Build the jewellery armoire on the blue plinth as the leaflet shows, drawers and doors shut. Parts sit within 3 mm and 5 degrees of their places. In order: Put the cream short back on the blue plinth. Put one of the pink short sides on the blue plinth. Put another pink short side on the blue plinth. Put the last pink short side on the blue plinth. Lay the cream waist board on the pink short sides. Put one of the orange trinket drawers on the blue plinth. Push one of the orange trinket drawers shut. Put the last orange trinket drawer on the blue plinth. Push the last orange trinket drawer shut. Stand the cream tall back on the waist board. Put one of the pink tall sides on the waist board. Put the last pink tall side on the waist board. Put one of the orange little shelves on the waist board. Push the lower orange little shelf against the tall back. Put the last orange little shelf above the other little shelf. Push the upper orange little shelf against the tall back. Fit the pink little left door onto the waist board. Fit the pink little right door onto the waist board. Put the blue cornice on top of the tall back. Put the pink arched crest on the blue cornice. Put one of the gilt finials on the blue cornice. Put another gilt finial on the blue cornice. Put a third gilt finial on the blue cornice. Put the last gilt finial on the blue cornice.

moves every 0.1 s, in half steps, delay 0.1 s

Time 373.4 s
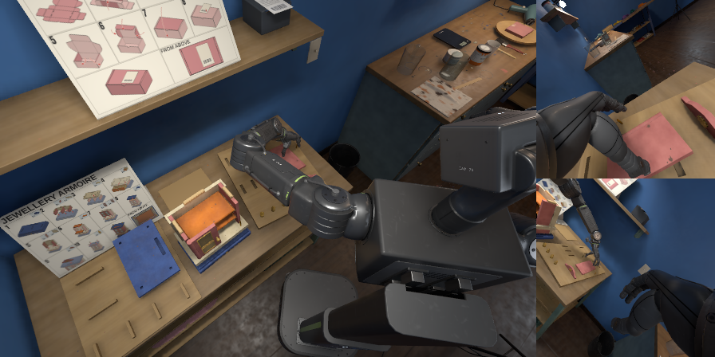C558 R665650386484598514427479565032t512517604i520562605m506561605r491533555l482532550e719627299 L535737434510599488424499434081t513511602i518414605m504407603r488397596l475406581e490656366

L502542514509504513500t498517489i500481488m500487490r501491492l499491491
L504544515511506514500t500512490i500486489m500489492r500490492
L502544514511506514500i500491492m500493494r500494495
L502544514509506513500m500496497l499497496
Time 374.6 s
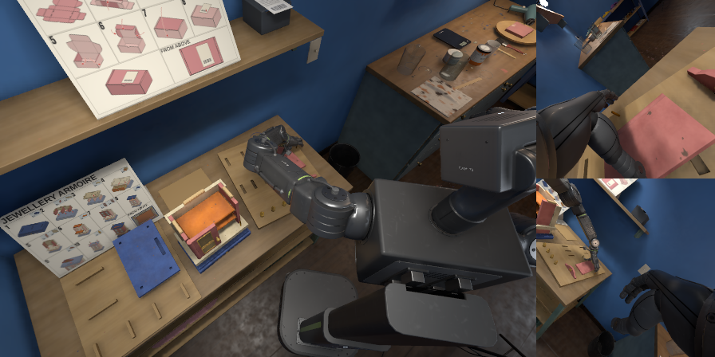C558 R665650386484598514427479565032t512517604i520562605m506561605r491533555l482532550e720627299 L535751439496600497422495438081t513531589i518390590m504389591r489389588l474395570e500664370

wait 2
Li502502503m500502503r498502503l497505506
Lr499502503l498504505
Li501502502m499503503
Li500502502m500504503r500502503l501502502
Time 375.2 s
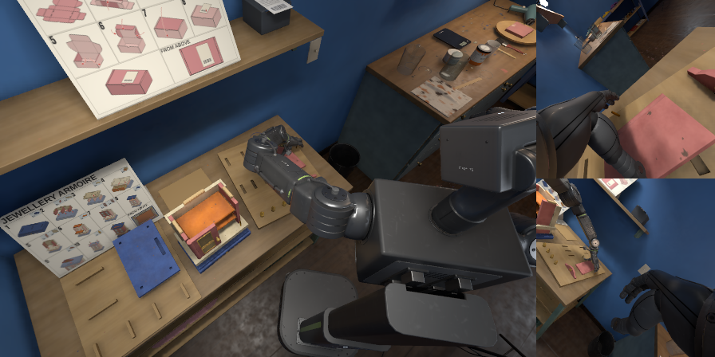C558 R665650386484598514427479565032t512517604i520562605m506561605r491533555l482532550e719627299 L535751439496600497422495438081t513531589i519392592m504391593r488390590l472398574e500664370

Li500502502m500504503r500502503
Li500502502m500504503r500503503l501502502
Li500502502m500505503r500505503l501502502
Li499502502m500505503r500506504
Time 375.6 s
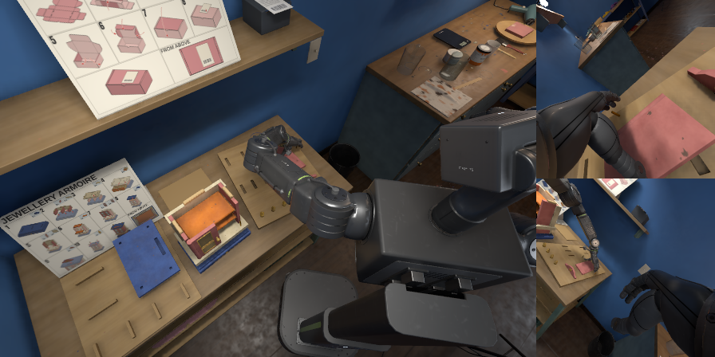C558 R665650386484598514427479565032t512517604i520562605m506561605r491533555l482532550e719627299 L535751439496600497422495438081t513531589i519394594m503396597r488393593l473400576e500664370

Li499502502m500505503r500505503l500502502
Li500503502m500505502r501505503l500502502
Li500503502m500505502r501505503
Li500503502m500505502r501505503l501502502
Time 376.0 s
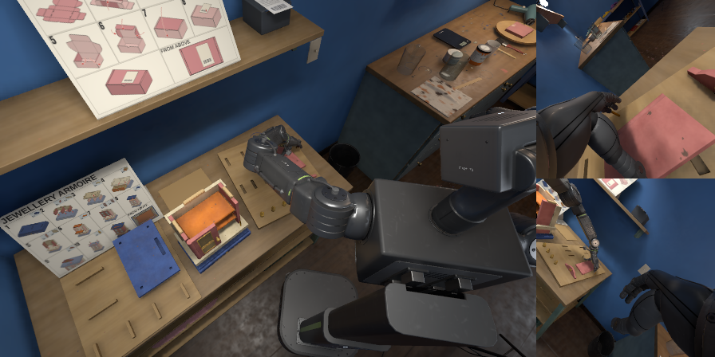C558 R665650386484598514427479565032t512517604i520562605m506561605r491533555l482532550e719627299 L535751439496600497422495438081t513531589i519397597m503402600r489400597l473403579e500664370

Li500503502m500505502r500505503
Li500503502m500505502r500505502l501502502
Lt496496504i501500500m500503502r500499500l500502502
Lt497492508
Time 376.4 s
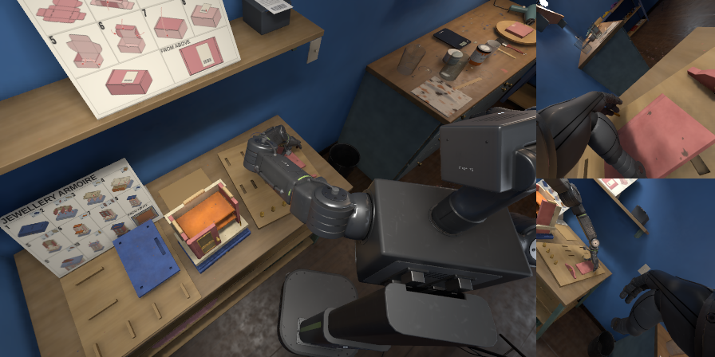C558 R665650386484598514427479565032t512517604i520562605m506561605r491533555l482532550e719627299 L535751439496600497422495438081t513531589i519400599m503408603r489406601l474405581e500664370

Lt498490508m500500501
Lt499490507m500499501
Lt496492504m500498500
Lt494493503m500498501
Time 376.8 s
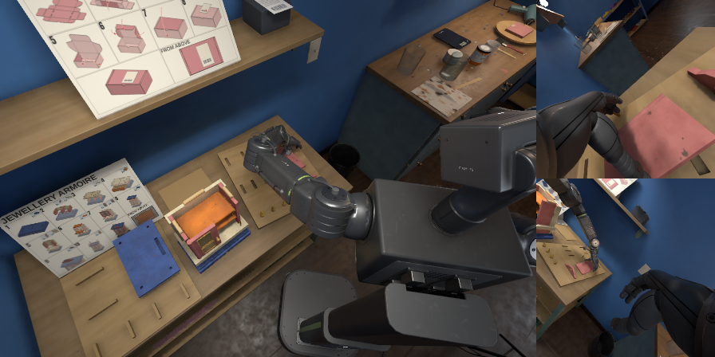C558 R665650386484598514427479565032t512517604i520562605m506561605r491533555l482532550e719627299 L535751439496600497422495438081t510520599i520399598m503408604r489403600l474406581e500664370

Lt492494501m500497500
Li500501501
Lt497499500m500497500
Lt499499501i500499500
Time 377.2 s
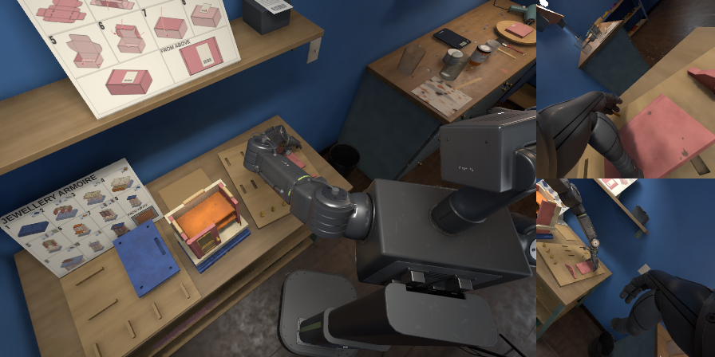C558 R665650386484598514427479565032t512517604i520562605m506561605r491533555l482532550e719627299 L535751439496600497422495438081t502513600i520399598m503405604r489403600l474406582e500664370

hold
Lt500501500
Li500498499
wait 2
Li500497498m500493498r499493497l499498498
hold
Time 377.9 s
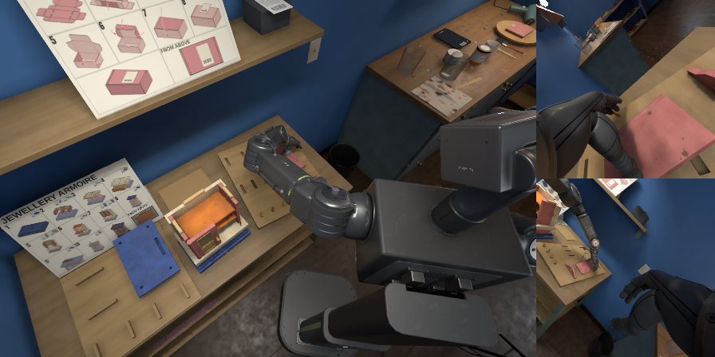C558 R665650386484598514427479565032t512517604i520562605m506561605r491533555l482532550e719627299 L535751439496600497422495438081t501514600i520397597m503403604r489403600l474406581e500664370

Li500497498m500494498r499494497
Lm500497499r499497498
Li500497498
hold
Li501497498
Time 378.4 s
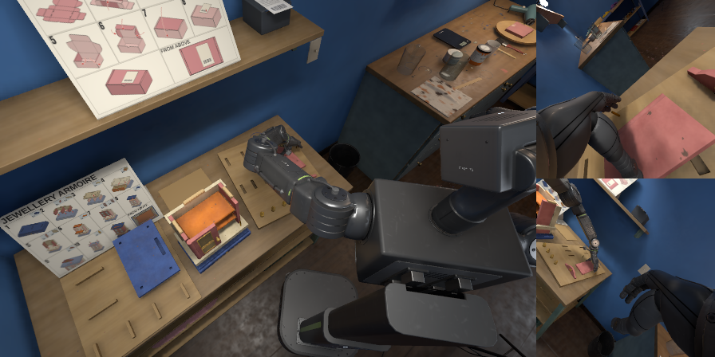C558 R665650386484598514427479565032t512517604i520562605m506561605r491533555l482532550e719627299 L535751439496600497422495438081t501514600i520393595m503395602r488395596l474406582e500664370

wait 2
L496502489498500504500i500499499
L493508481497500505500
L491512476494500508500i500499499
L490514473494500508500i500497498
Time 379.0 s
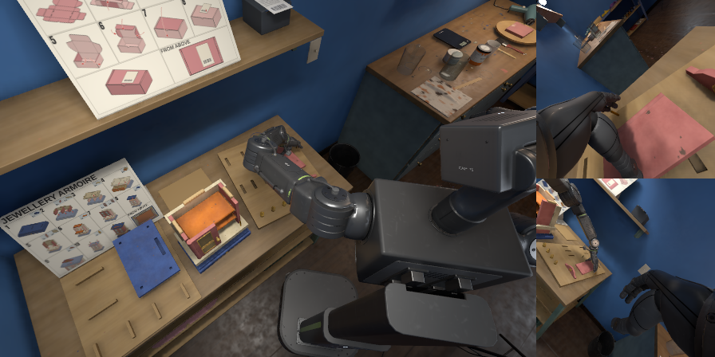C558 R665650386484598514427479565032t512517604i520562605m506561605r491533555l482532550e719627299 L535751438495600496422494438081t501514600i520392594m503395602r488395596l474406581e499663370

L492518479495500506500i500497498
L494524484
L496528489
L498526495499500502500
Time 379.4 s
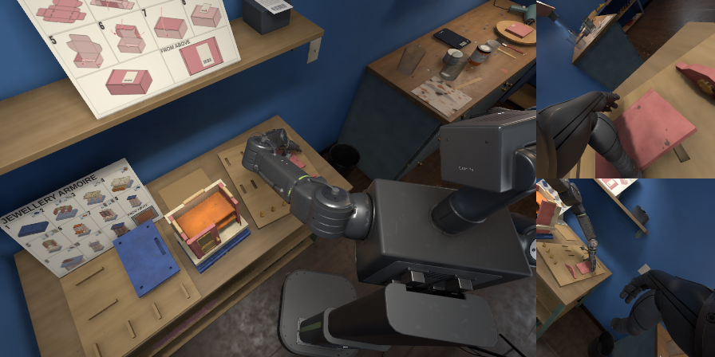C558 R665650386484598514427479565032t512517604i520562605m506561605r491533555l482532550e719627299 L533754435491599493422489438081t501514600i520390592m503395602r488395596l473406581e499663369

L500518496
hold
hold
L499500497t499499500
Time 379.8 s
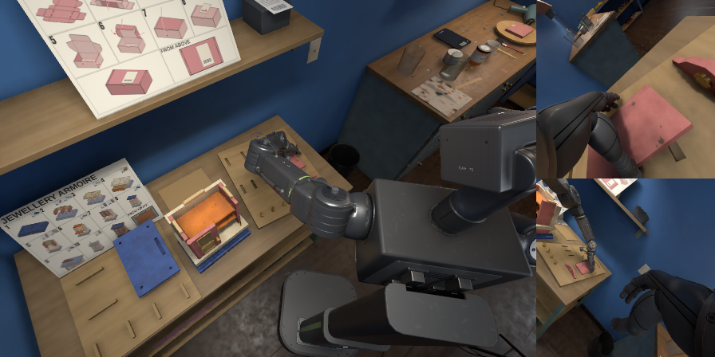C558 R665650386484598514427479565032t512517604i520562605m506561605r491533555l482532550e719627299 L533758435491599493422488438081t501514600i520390592m503395602r488395596l473405581e501666369

Lt498497501
hold
Lt498497501
Lt498498500
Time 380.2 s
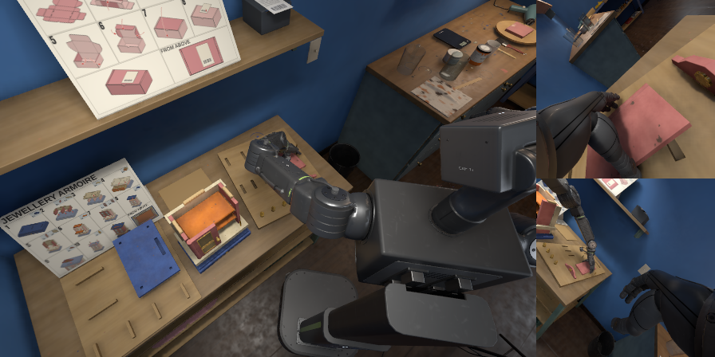C558 R665650386484598514427479565032t512517604i520562605m506561605r491533555l482532550e719627299 L533758435491599493422488438081t499512600i520390592m503395602r488395596l473405581e501666369

Lt497499499
Lt499501499
Lt502502500m500503501
Lt503501501m500507503
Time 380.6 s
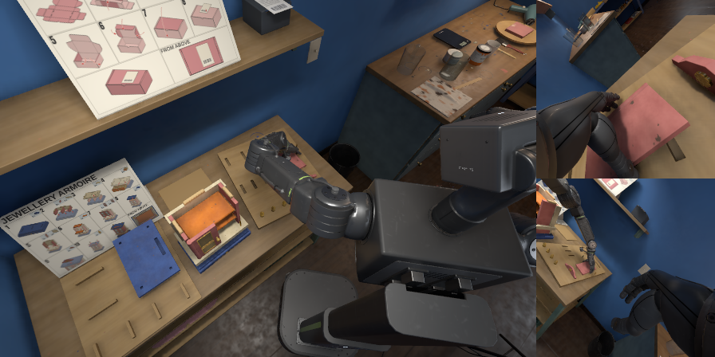C558 R665650386484598514427479565032t512517604i520562605m506561605r491533555l482532550e719627299 L533758435491599493422488438081t497512600i520390592m503395602r488395596l473405581e501666369

Lt503501500m500507503
Lt501501500m500507503
Lm499508502
Lm499508502
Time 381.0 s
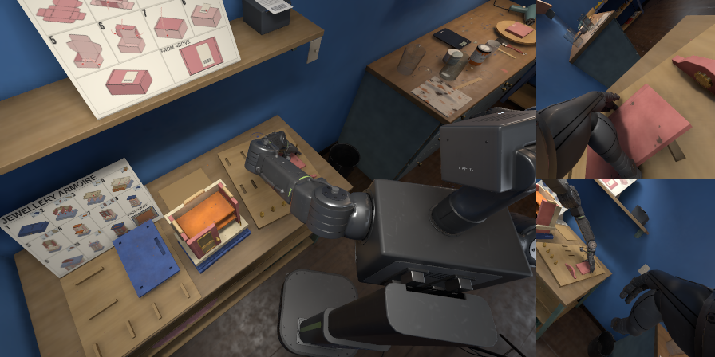C558 R666650386484598514427479565032t512517604i520562605m506561605r491533555l482532550e719627299 L533758435491599493422488438081t500514600i520390592m503402605r488395596l473405581e501666369

Lt498499499m498508502
Lt497497500m499508502
Lt498494502
Lt502490504
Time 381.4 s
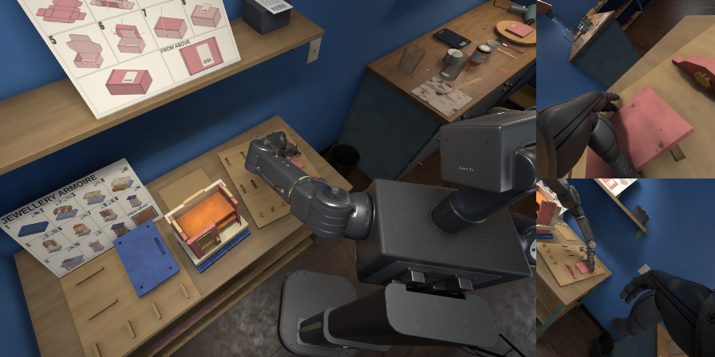C558 R666650386484598514427479565032t512517604i520562605m506561605r491533555l482532550e719627299 L533758435491599493422488438081t499516598i520390592m502406606r488395596l473405581e501666369

hold
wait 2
L501498498
L501496498
L501492498e502490505
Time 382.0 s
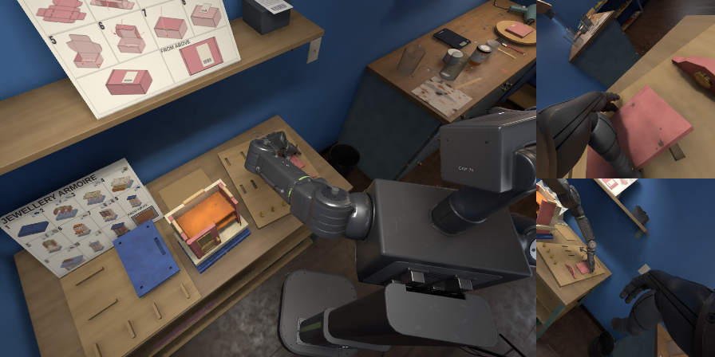C558 R665650386484598514427479565032t512517604i520562605m506561605r491533555l482532550e719627299 L533758435491599493422488438081t500514600i520390592m502405606r488395596l473405581e501666369

L499490497
L498484499
L498482499
L499476497
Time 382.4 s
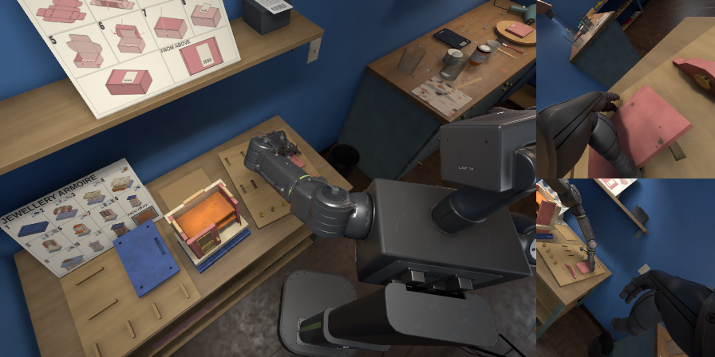C558 R665650386484598514427479565032t512517604i520562605m506561605r491533555l482532550e719627299 L533756435491599493422488438081t501513600i520390592m502405606r488395596l473405581e500664370

L499472497
L499468497
L501468498
L501476498
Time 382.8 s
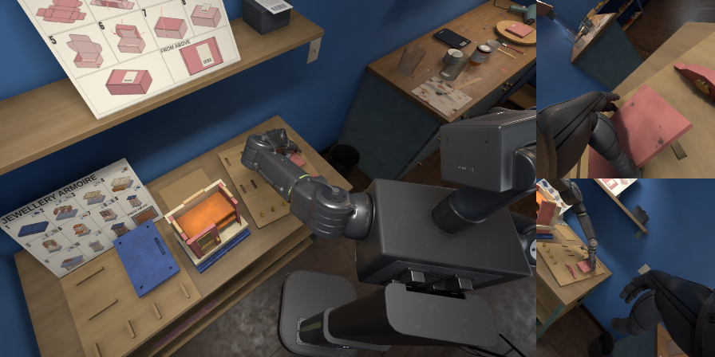C558 R665650386484598514427479565032t512517604i520562605m506561605r491533555l482532550e720627299 L533753435491599493422488438081t501513600i520390592m502405606r488395596l473405581e498662370

hold
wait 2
L499496497
hold
L499494497498498499500
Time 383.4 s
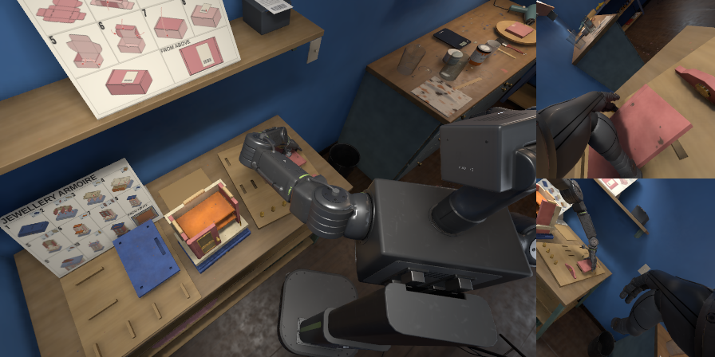C558 R665650386484598514427479565032t512517604i520562605m506561605r491533555l482532550e720627299 L533750435491599493422488438081t501513600i520390592m502405606r488395596l473405581e497660370

L498486495496496494500
L499474493492492490500
L499462488490490484500
L498456486486488483500
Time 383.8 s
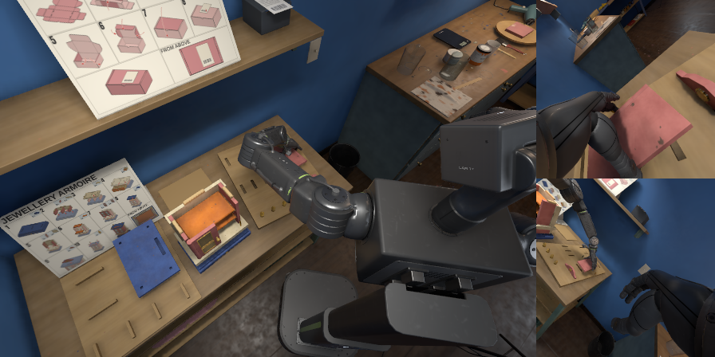C558 R665650386484598514427479565032t512517604i520562605m506561605r491533555l482532550e720627299 L533748434494599490423489437081t501513600i520390592m502405606r488395596l473405581e496659369

L498452486485488480500
L496452485483486479500
L498454486482486476500
L498458486482486476500
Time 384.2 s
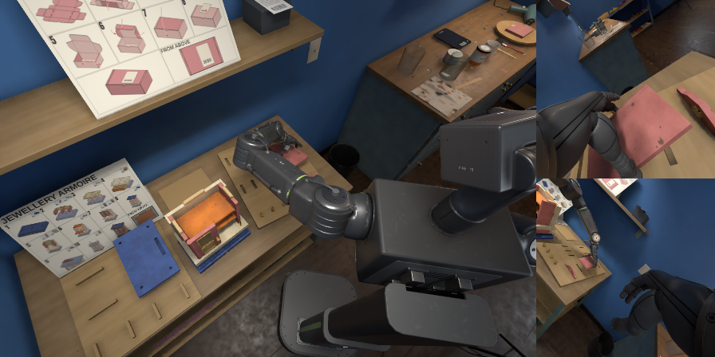C558 R665650386484598514427479565032t512517604i520562605m506561605r491533555l482532550e720627299 L533741432505598482427492432081t501513600i520390592m501405606r488395596l473405581e492657367

L498462486484488477500
L497466488483488479500
L497470488483486479500e492494494
L497472488483486479500
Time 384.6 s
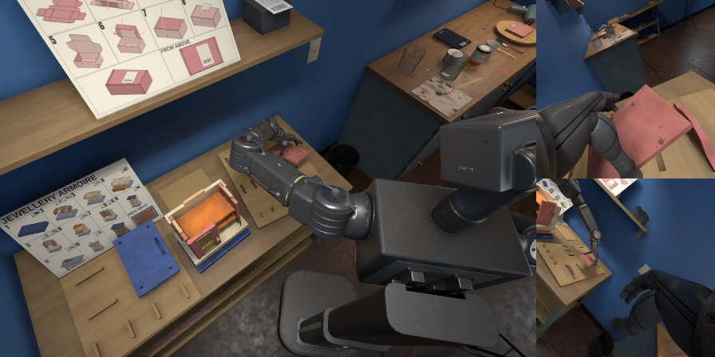C558 R665650386484598514427479565032t512517604i520562605m506561605r491533555l482532550e719627299 L533736430518595474431494428081t501513600i520390592m501405606r488395596l473405581e489656365

L497474488483486479500
L497476488483486479500
L499478488484486477500
L497478488484486477500
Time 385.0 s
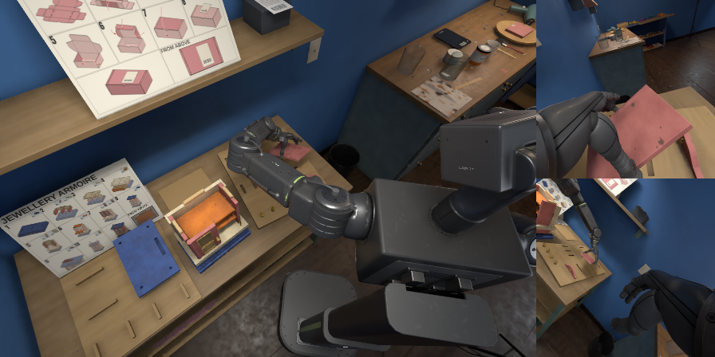C558 R665650386484598514427479565032t512517604i520562605m506561605r491533555l482532550e720627299 L533732428531589467436494423081t501513600i520390592m501405606r488395596l473405581e488655364

L497478488484488477500e493516486
L497478488483488479500e493518486
L498478486483486479500e491522485
L498478486483486479500e492522483
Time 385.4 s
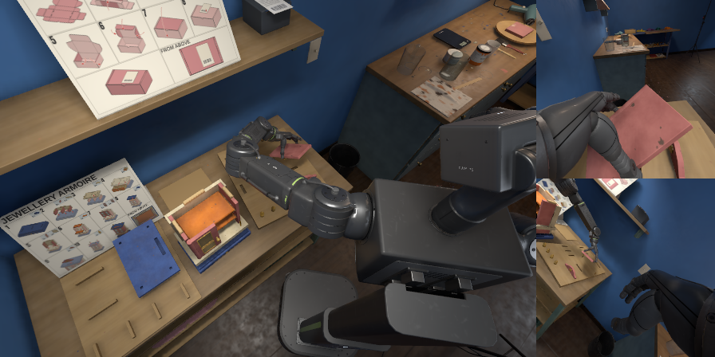C558 R665650386484598514427479565032t512517604i520562605m506561605r491533555l482532550e719627299 L533728427544582463441495420081t501513600i520390592m501404606r488395596l473405581e486657362

L498478486483486479500e492520483
L497478488483486479500e494522484
L497478488483486479500e494522484
L498478486484486477500e493522481
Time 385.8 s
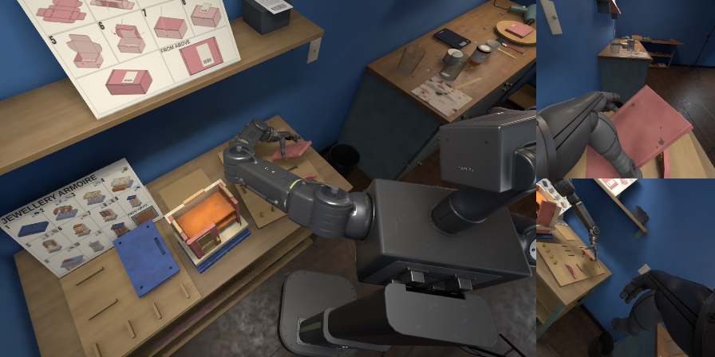C558 R665650386484598514427479565032t512517604i520562605m506561605r491533555l482532550e719627299 L534725425555573459446493416081t501513600i520390592m501404606r488395596l473405581e485660359

L500478487484486477500e495522482
L500478487484486477500e495522482
L498478486483486479500e494522480
L498478486483488479500e496522480
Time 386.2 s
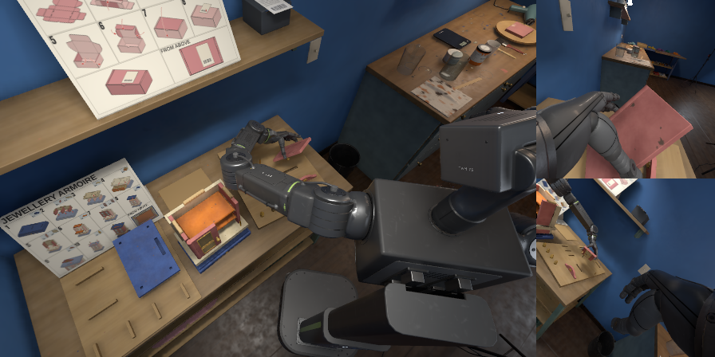C558 R665650386484598514427479565032t512517604i520562605m506561605r491533555l482532550e719627299 L534721423566562458452492413081t501513600i520390592m501404606r488395596l473405581e483663355

L498480486483488479500e496522480
L500482487485488480500e498520481
L500486491e499516488
hold
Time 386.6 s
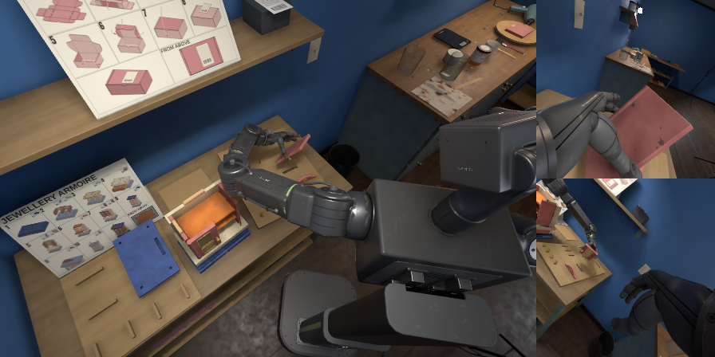C558 R665650386484598514427479565032t512517604i520562605m506561605r491533555l482532550e719627299 L534718421575550458457489410081t501513600i520390592m501404606r488395596l473405581e482666352

L500496496497498497500
hold
hold
hold
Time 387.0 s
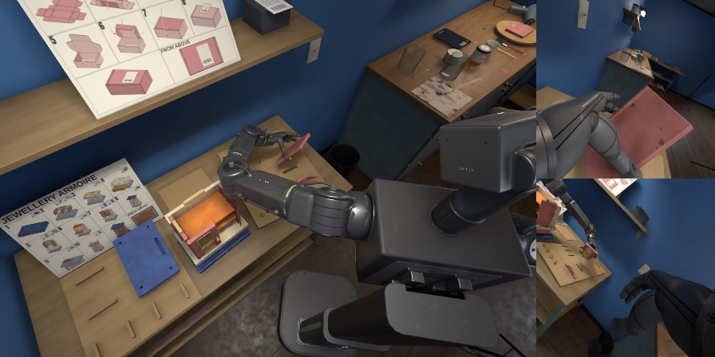C558 R665650386484598514427479565032t512517604i520562605m506561605r491533555l482532550e719627299 L534718421577548458458488410081t501513600i520390592m501404606r488395596l473405581e482667351

R474506503501498503500
R448516511500498504500
R416526521501496507500
R393534526502494510500
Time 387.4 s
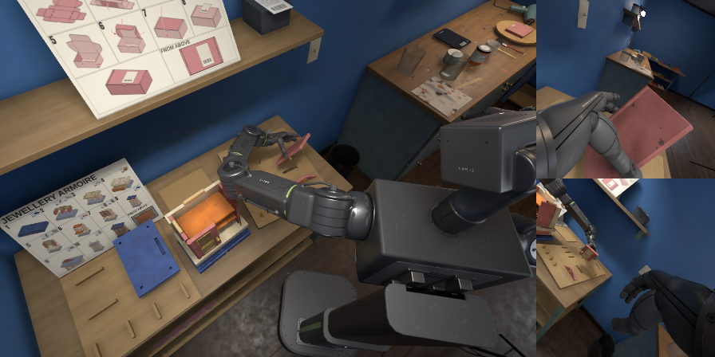C558 R661651387483598514427478565032t512517604i520562605m506561605r491533555l482532550e719626301 L534718421577548458458488410081t501513600i520390592m501404606r488395596l473405581e482667351

R378538530502494510500e480462581
R371540531503492512500e471456592
R369540532503494512500
R367542531503494512500
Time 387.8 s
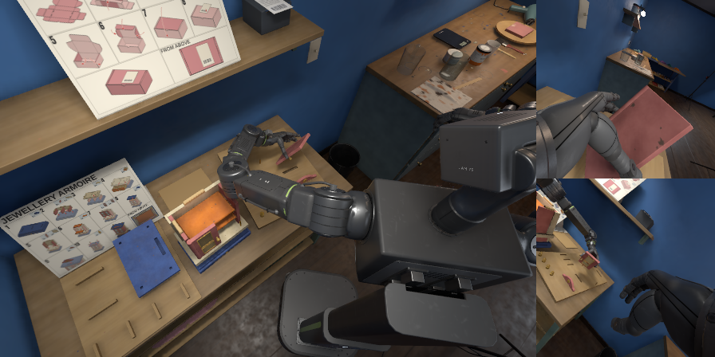C558 R643657392478597514426474562032t512517604i520562605m506561605r491533555l482532550e717620312 L534718421577548458458488410081t501513600i520390592m501404606r488395596l473405581e482667351

R367542531503494512500
R367542531503492512500e432458614
R367542531503492512500e420466617
R369542532503492512500e416486615
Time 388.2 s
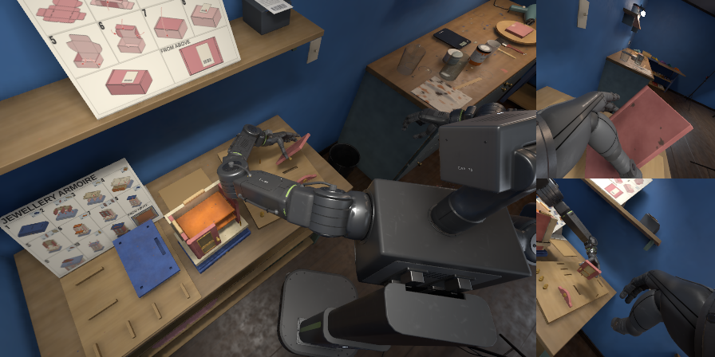C558 R622664398472595514426469559032t512517604i520562605m506561605r491533555l482532550e709614329 L534718421577548458458488410081t501513600i520390592m501404606r488395596l473405581e482667350

R369542530503492512500e418518612
R368542529503492512500
R368540529502494514500
R369540532502494514500
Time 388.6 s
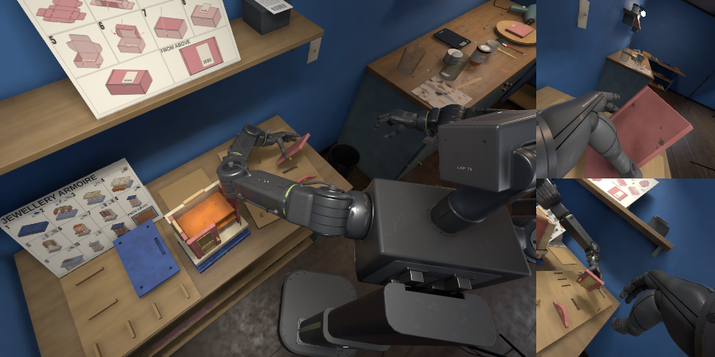C558 R602670403466593513425465556032t512517604i520562605m506561605r491533555l482532550e696613346 L534718421577548458458488410081t501513600i520390592m501404606r488395596l473405581e482667350

R368540534504494515500
R370540535505494513500
R370542535503494512500
R370540535503494512500
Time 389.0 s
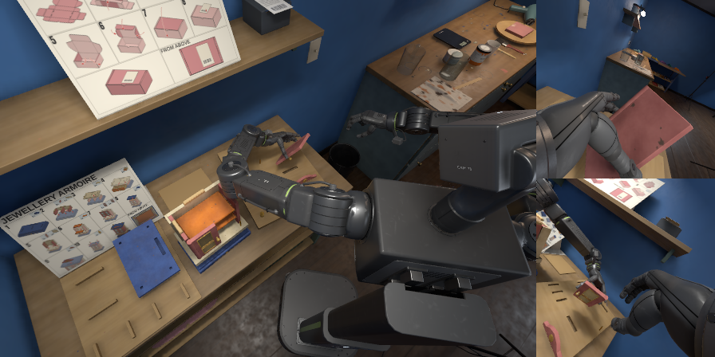C558 R581677409459591513425459553032t512517604i520562605m506561605r491533555l482532550e684626360 L534718421577548458458488410081t501513600i520390592m501404606r488395596l473405581e482667350

R370542533503494512500
R371544531503496512500
R381552529503496512500
R395562527504496511500
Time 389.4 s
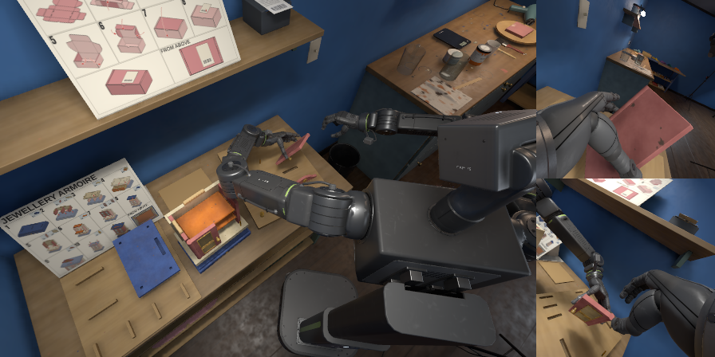C558 R560683414454588512426455550032t512517604i520562605m506561605r491533555l482532550e667636369 L534718421577548458458488410081t501513600i520390592m501404606r488395596l473405581e482667350

R425570520
R452568513
R478548505
R493528501
